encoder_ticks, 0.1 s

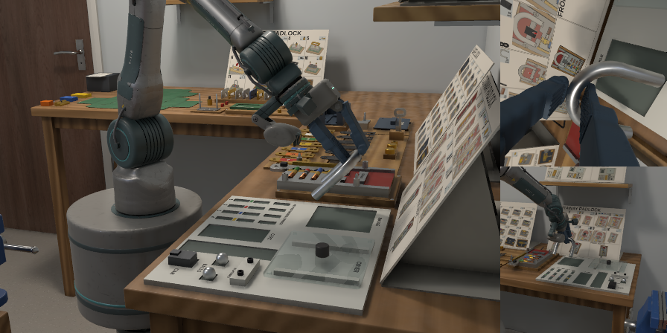R joints 25 7 117 43 24 -150, 578 -177 117, 66 0 -75, -75 -1 -66, 22. Torso joints 16. Base. Camera 748 -1232 423, -32 90 -29, 95 32 -3
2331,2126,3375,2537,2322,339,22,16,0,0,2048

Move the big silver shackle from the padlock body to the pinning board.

2356,2144,3370,2540,2334,317,0,16,0,0,2048
